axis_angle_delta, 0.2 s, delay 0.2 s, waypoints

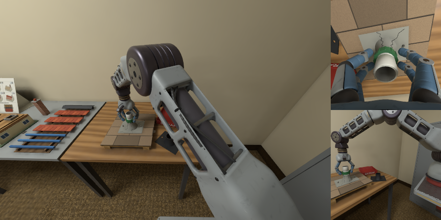R 842 432 928, 0 0 -100, 15 99 0, 56, tips 19 -36 147, 18 36 146, -18 36 146, -18 -36 147. Base. Camera 294 191 1406, 80 1 -60, 1 -100 0

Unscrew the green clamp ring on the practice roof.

position: 0.0 0.0 0.0; rotation: 0.00 0.00 -1.00 30.5; gripper: 5.7; thumb: 0.0 0.0 0.0; index: 0.0 0.0 0.0; middle: 0.0 0.0 0.0; ring: 0.0 0.0 0.0
base: 0.0 0.0 0.0
